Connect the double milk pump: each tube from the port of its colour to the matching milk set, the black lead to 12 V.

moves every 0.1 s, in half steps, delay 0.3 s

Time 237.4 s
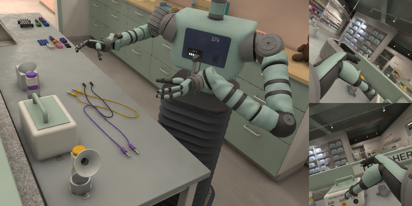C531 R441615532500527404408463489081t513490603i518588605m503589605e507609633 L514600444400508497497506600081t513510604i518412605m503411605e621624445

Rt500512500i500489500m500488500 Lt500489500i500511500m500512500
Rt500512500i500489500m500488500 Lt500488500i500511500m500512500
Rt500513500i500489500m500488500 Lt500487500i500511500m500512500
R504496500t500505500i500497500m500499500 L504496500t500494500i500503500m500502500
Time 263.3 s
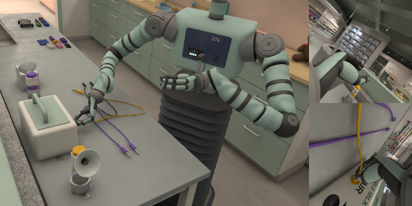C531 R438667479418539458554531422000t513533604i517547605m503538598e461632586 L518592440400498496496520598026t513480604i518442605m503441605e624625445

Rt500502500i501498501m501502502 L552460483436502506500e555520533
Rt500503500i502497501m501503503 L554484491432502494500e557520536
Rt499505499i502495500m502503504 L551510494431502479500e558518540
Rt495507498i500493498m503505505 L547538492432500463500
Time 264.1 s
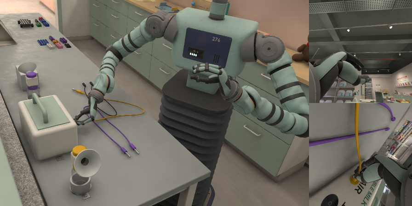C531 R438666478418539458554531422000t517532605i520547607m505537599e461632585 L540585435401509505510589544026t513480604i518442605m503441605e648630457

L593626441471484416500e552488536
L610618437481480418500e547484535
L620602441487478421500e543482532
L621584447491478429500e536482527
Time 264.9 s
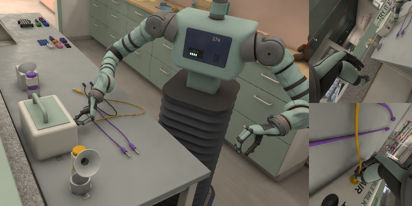C531 R438667478418538458554531422000t515533604i520546606m505538599e461632585 L586634413466589470588541523026t513480604i518442605m503441605e669629475

L518506491500496487500
hold
hold
hold
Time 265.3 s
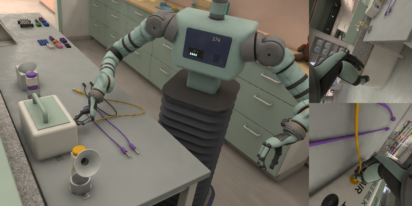C531 R438667478418539458554531422000t515533604i520546606m505538599e461632585 L603640409492594467593519532026t513480604i518442605m503441605e673626478

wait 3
L491500496
L487500496
hold
hold
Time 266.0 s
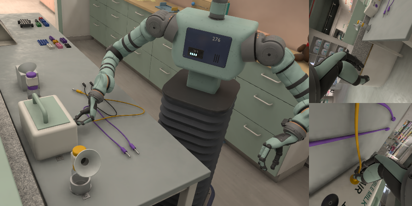C531 R438667478418538458554531422000t515533604i520546606m505538599e461632585 L603640409493594467593518531026t513480604i518442605m503441605e674626478

R494502496t497498500i498496498m500505503
R500500500t497492500i498507499m499518508
R502500499t496484500i497514498m498525508
R503498501t496484499i497516497m497530507
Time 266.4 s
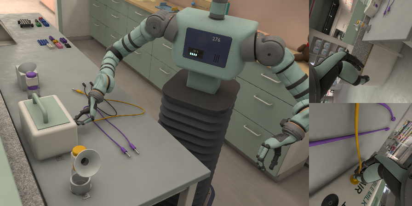C531 R438667478418538458554531422000t515533604i520546606m505538599e461632585 L601640408493594467593518531026t513480604i518442605m503441605e673626477

R507486505t498490499i499510499m497531506
R517472512499500498500t500498500i500502501m499512502
R526462520498504496500t501502501i501498502m501496500
R530460532499508494500m502490499
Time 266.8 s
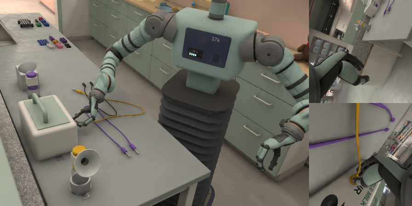C531 R438666479418538458554531422023t512521605i517557604m503555605e461632586 L601641408493594467593517531026t513480604i518442605m503441605e673626477

R533460548498514487500t501502500
R534462557495522482500m501495499
R518466554494526479500
R496470545493528477500m500499500
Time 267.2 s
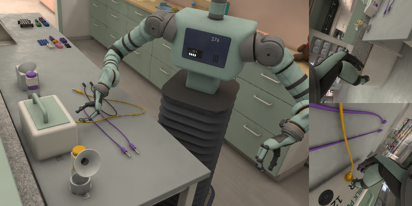C531 R444659484418542461552528419029t512519605i518559605m503562606e464631592 L601641408494594467593517531026t513480604i518442605m503441605e673626477

R475478540494528476500
R463486541494528476500
R458492546494528476500
R461496551495528478500e517492529
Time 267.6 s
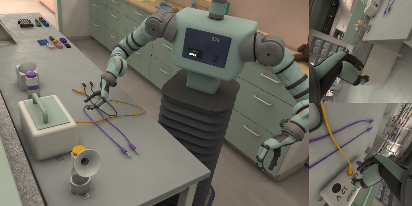C531 R446653496420554475539516409026t513520604i518559606m504559605e469632599 L601641408493594467593518531026t513480604i518442605m503441605e673626478

R464494557495530478500
R468494557494530476500
R473496557494528479500
R475496557494528479500 L500498500
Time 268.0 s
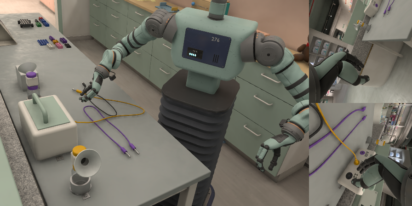C531 R439652505426566487524508403026t513520604i518559606m504559605e471630604 L601641408493594467593517531026t513480604i518442605m503441605e673626478

R477496557494528476500
R476496555494528476500
R471498553495528478500
R464500552495528478500
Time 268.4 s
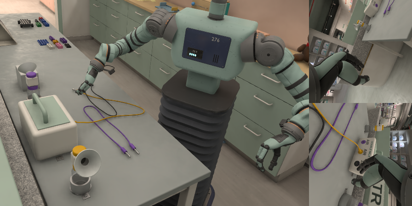C531 R433652518438578499503501400026t513520604i518559606m504559605e476626611 L601641408493594467593517531026t513480604i518442605m503441605e673626477

R462506558494528476500
R465514563494528476500e516488519
R469522567496526479500
R473526565497522481500
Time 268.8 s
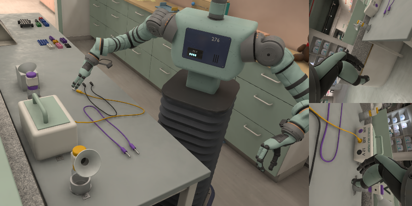C531 R427652530454588507481498402026t513520604i518559606m504559605e478622616 L601641408493594467593517531026t513480604i518442605m503441605e673626477

R480520553497518486500
R485514537497512490500
R491506518500506496500
R498500505
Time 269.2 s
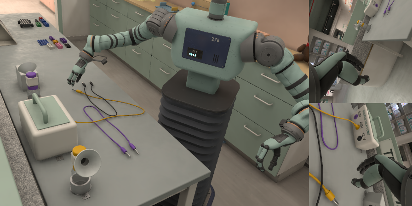C531 R420657544471595510463499407026t513520604i518559606m504559605e482619621 L601641408493594467593517531026t513480604i518442605m503441605e673626477

hold
hold
hold
hold
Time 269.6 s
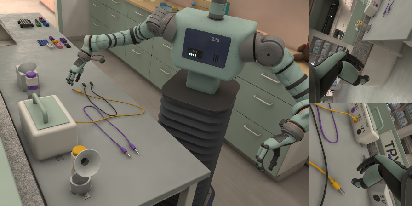C531 R418659549477597511457500410026t513520604i518559606m504559605e483618622 L601641408494594467593517531026t513480604i518442605m503441605e673626477

hold
hold
hold
R500498500
R497498499
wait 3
R504506507496500493500
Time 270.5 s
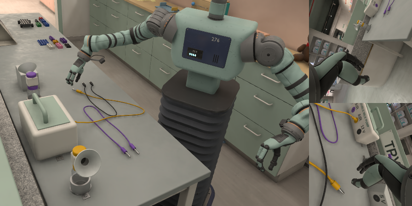C531 R418659549476597511457500410026t513520604i518559606m504559605e483618622 L601641408494594467593517531026t513480604i518442605m503441605e673626477

R507516514494500488500
R509524522491500482500
R512530528488500477500
R511530526488500477500
R508528521490500480500
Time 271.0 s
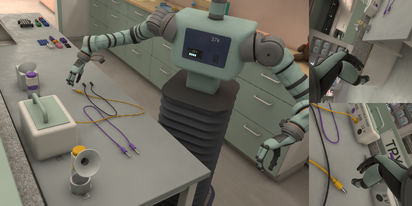C531 R419662551483598508457500410026t513520604i518559606m504559605e484617623 L601641408493594467593517531026t513480604i518442605m503441605e673626477

R505530513495498487500
R504530507499498494500e504518491
R501528502499500498500
R500524500
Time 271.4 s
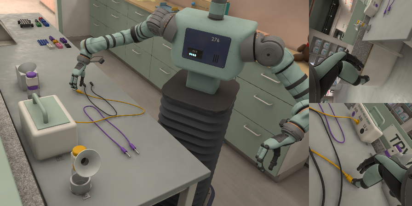C531 R422669556497600500457499410026t513520604i518559606m504559605e485616624 L601641408493594467593517531026t513480604i518442605m503441605e673626477

R500512500
hold
hold
hold
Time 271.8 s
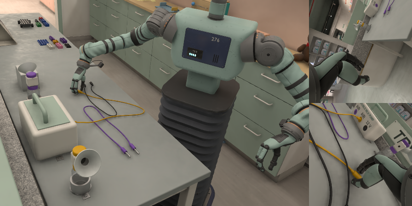C531 R422675556500600499458499409026t513520604i518559605m504558605e486620622 L601641408494594467593517531026t513480604i518442605m503441605e673626477

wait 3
Rt500505500i500495500m500495500
Rt500509500
Rt500505500i500494500m500495500
Rt500504500i500493500m500494500
Rt500505500i500494500
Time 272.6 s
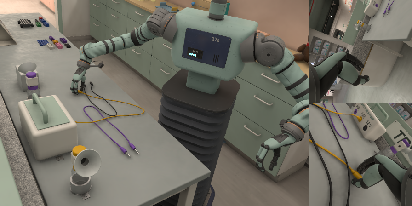C531 R422675556500600499458499409024t513521604i518558606m504557606e486620622 L601641408493594467593518531026t513480604i518442605m503441605e673626477

Rt502520493i499486495m500493497
R501504502t505537480i499474487m500487493
Rt505537478i499474486m501486493
Rt504533482i499477489m501487494
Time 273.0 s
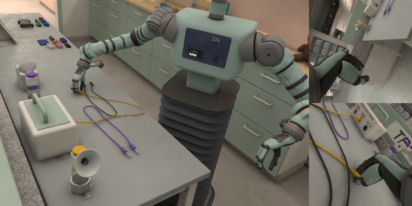C531 R422675556500600499458499409012t513527605i518552606m504551606e486620622 L601641408493594467593518531026t513480604i518442605m503441605e673626477

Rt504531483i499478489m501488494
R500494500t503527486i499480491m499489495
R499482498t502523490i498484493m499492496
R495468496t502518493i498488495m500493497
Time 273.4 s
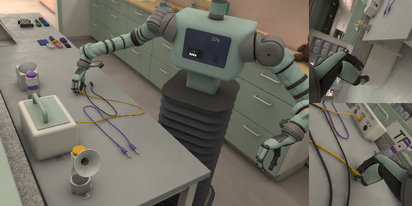C531 R422675556500600499458499409007t513530604i518550605m505550605e486620622 L601641408493594467593517531026t513480604i518442605m503441605e673626477

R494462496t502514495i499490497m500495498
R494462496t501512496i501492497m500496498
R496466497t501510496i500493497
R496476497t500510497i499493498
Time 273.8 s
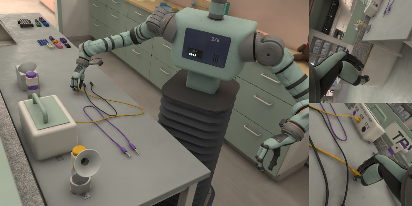C531 R421671556500600499458500409008t513529604i517550605m504550605e485618623 L601641408494594467593517531026t513480604i518442605m503441605e673626477

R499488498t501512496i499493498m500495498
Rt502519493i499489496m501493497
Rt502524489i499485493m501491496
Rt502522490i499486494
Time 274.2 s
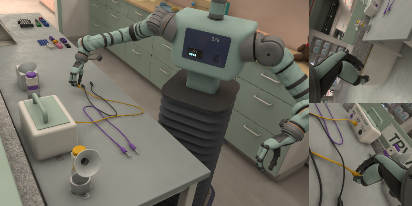C531 R420665555500600500458500409009t513528604i518550605m503550605e483614624 L601641408494594467593517531026t513480604i518442605m503441605e673626477

Rt502522491
hold
hold
Rt501515495i501491497m500494498
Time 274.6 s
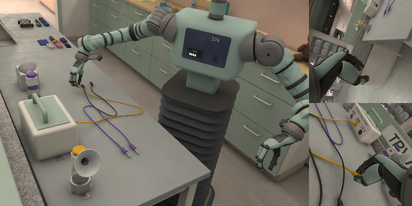C531 R420665555500600500458500409007t513530604i517549605m504550605e483614624 L601641408494594467593517531026t513480604i518442605m503441605e673626477

Rt500512496i501493498m500495498
hold
Rt500511496i500494498m500495498
Rt500509497i499495498
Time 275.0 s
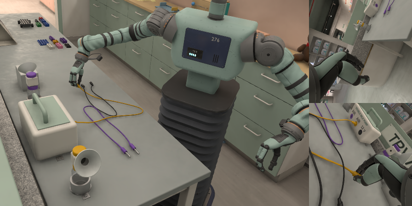C531 R420665555500600500458500409008t513529604i517549605m504550605e483614624 L601641408494594467593517531026t513480604i518442605m503441605e673626477

R500506500t500508498i499496499m500496499
R500520500t500509497m500496498
R500526500t500511496i500494498m500495498
R500526500t500511497i500494498
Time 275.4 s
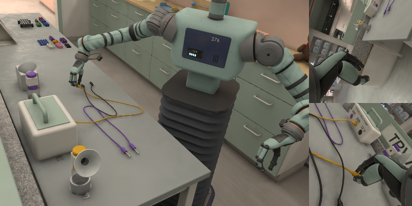C531 R420666555500600500458500409009t513528604i518550605m503550605e483614624 L601641408494594467593517531026t513480604i518442605m503441605e673626477

R502524499t500510497i500495498
R502522499t500511497i500495498
R500516500
R501508502
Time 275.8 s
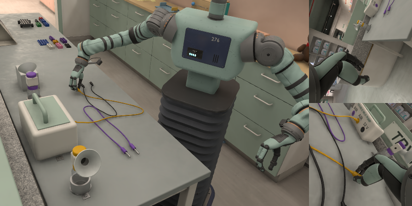C531 R420672555500600500458500409009t512528604i518549605m503550605e484618622 L601641408494594467593517531026t513480604i518442605m503441605e673626477

hold
R503500501502500499500t501513495i499494498
Rt502515495i499492498m501494497
Rm501493497
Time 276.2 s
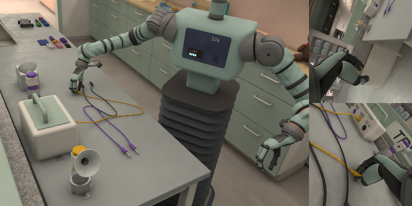C531 R420675555500600499458499409009t512528604i518550605m503550605e484619621 L601641408493594467593517531026t513480604i518442605m503441605e673626477

Rt502517494i500490497
R501502502t502516494
Rt502515495i500491497
Rt501513495i499492497
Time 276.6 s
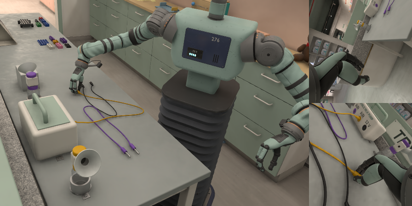C531 R420674555500600500458500409008t512529604i517550605m504550605e484619621 L601641408493594467593517531026t513480604i518442605m503441605e673626477

Rt501512496i499493498
Rt501506498i499496499m500497499
Rt500501500i501500500m500501500
Rt500499500i501501500
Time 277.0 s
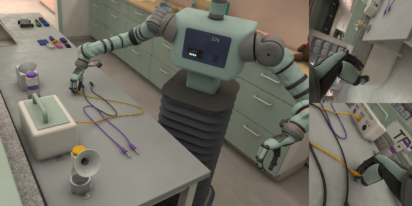C531 R420675555500600500458500409009t512529604i518549605m504550605e484619621 L601641408493594467593517531026t513480604i518442605m503441605e673626477

Rt500499500i501502500m500502500
Rt500498500i500502500m500502500
Rt500498500i500503500m500503500
Rt501493500i499507500m500506500
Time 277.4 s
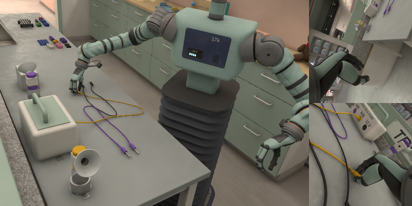C531 R420675555500600500458500409012t512527604i519551606m504552606e484619621 L601641408494594467593517531026t513480604i518442605m503441605e673626477

Rt501494500
Ri499504500
hold
hold
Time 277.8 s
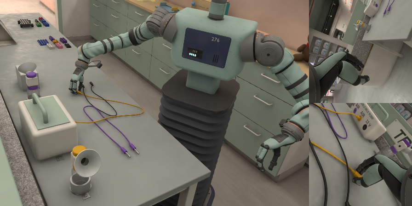C531 R420675555500600500458500409023t512522604i518557606m504557606e484619621 L601641408494594467593517531026t513480604i518442605m503441605e673626477

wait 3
R500488500e503502501
R500474500
R501464497501500502500
R500460496500500504500
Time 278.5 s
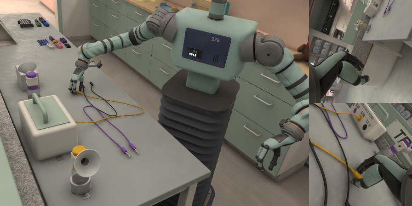C531 R420675555500600500458500409026t513520604i518558606m504559606e484619621 L601641408494594467593517531026t513480604i518442605m503441605e673626477

R496462488503500510500
R492468479508500516500
R488472472511500521500
R487474471510500524500
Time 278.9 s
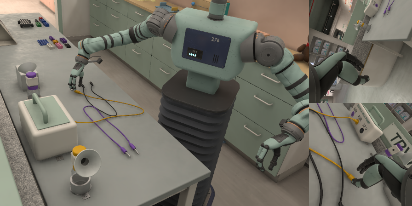C531 R420668554498600501458500409026t513520604i518558606m504559606e483616623 L601641408494594467593517531026t513480604i518442605m503441605e673626477

R489476474508500521500
R493480481507500514500
R497486490505500509500
R500494496
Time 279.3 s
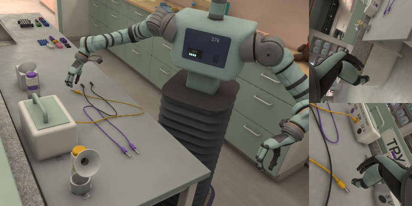C531 R417662549482598508458500409026t513520604i518558606m504559606e481616622 L601641408494594467593517531026t513480604i518442605m503441605e673626477

hold
hold
hold
hold
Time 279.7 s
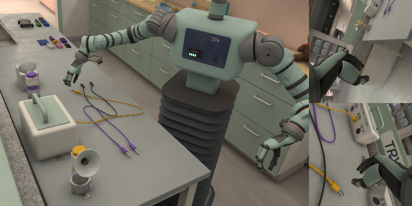C531 R416660547477597511458500409026t513520604i518558606m504559606e479617621 L601641408494594467593517531026t513480604i518442605m503441605e673626477

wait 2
R505506509497500495500
R507516519495500489500
R511524526492500484500
R514530531490500480500
R513532529493500481500
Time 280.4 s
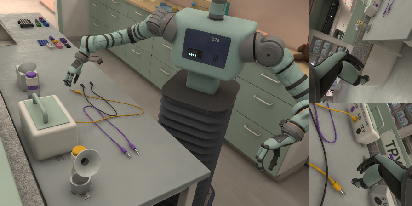C531 R417661548479597509458500409026t513520604i518558606m504559606e480616621 L601641408494594467593517531026t513480604i518442605m503441605e673626477

R510530524495500485500e513506503
R505528515495500491500
R503526505
R501524502499498498500
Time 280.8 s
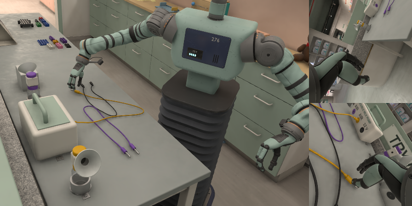C531 R420668554492600504458500409026t513520604i518558606m504559606e483615623 L601641408493594467593517531026t513480604i518442605m503441605e673626477

R502522499
R502512499
hold
R501504502
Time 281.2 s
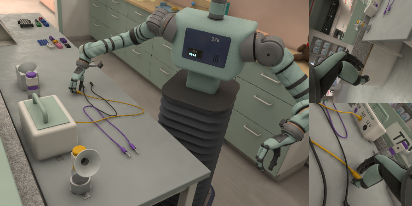C531 R420675555496600501459499409026t513520604i518558606m504559606e485618622 L601641408493594467593517531026t513480604i518442605m503441605e673626477

hold
hold
Ri501501500
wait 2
Rt500504500i500495500m500494499
hold
Rm500494500
Rt500504500i500494500m500495500
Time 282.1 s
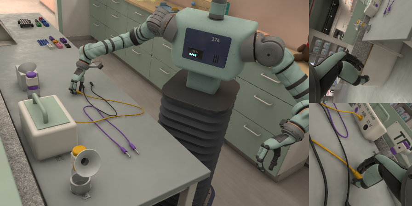C531 R420675555496600501459499409025t513520604i518558605m504558606e485619622 L601641408493594467593518531026t513480604i518442605m503441605e673626477

Rt500504500i500493499
hold
Rt500504500i500494499
Rt502519493i499487495m500493497
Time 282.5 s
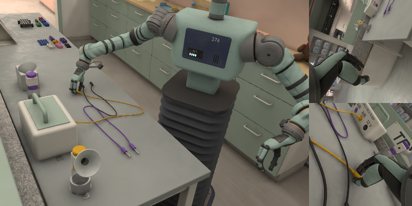C531 R420675555495600501459499409016t513525604i518556606m504551605e485619622 L601641408493594467593517531026t513480604i518442605m503441605e673626477

Rt505535480i499477489m500486493
Rt507542470i499472484m501482490
Rt506538474i499475486m501484491
Rt505536477i499475487
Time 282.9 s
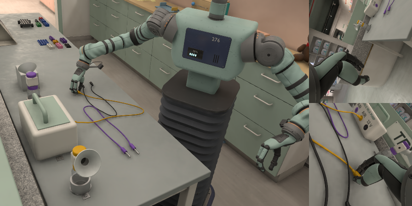C531 R420675555496600501459499409009t513528604i517550605m503550605e485619622 L601641408493594467593518531026t513480604i518442605m503441605e673626477

R497494499t504533481i499477489m501485493
R496482497t503529485i499481492m498487494
R496468497t502525488i498484493m499489495
R496462497t502520492i500487495m502492496
